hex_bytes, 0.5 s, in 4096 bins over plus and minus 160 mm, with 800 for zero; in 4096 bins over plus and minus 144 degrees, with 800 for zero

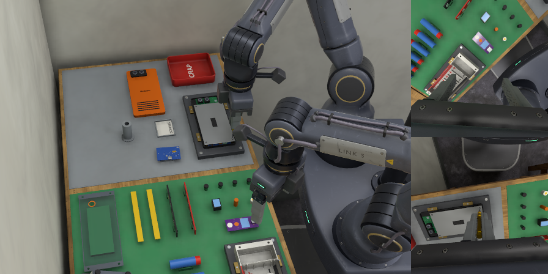R 111 978 931, 1 100 0, 14 0 -99, 7. L 170 913 656, 0 100 0, 65 0 76, 88. Base. Camera 1069, 3 74 67, 100 -4 0

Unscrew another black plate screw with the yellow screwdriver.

7C075F7408047FD970F59801801800800800800333800800800
